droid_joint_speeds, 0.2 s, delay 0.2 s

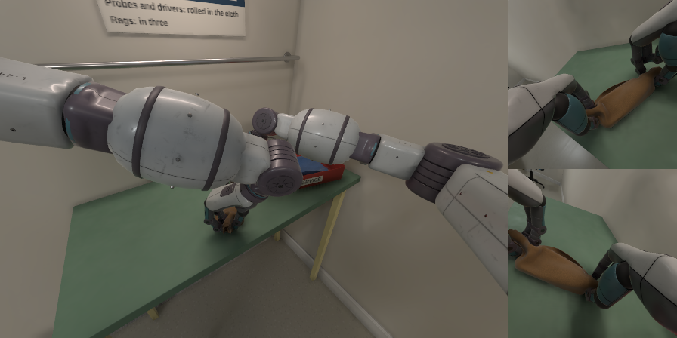R joints 115 44 -77 90 105 -65 -33, 796 -115 20, -8 3 -100, 27 96 0, 5, tips 22 41 152, 24 77 154, 9 56 78. L joints 145 9 -111 113 86 -102 166, 624 -67 30, 9 -4 -100, -42 -91 0, 5, tips 22 -46 153, 30 -71 154, 6 -72 154. Torso joints 269. Base. Head -17 33. Camera 266 -26 438, 80 -25 -54, -29 -96 0

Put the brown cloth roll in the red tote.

[0.01, 0.00, 0.01, 0.00, 0.00, -0.01, 0.01, 1.00, 0.000, 0.000, 0.000, 0.000, 0.000, 0.000, 0.000, 0.000, 0.000, 0.00, 0.00, 0.00, 0.00, 0.00, 0.00, 0.00, 1.00, 0.000, 0.000, 0.000, 0.000, 0.000, 0.000, 0.000, 0.000, 0.000, 0.000, 0.000, 0.000, 0.00, 0.00, 0.00]
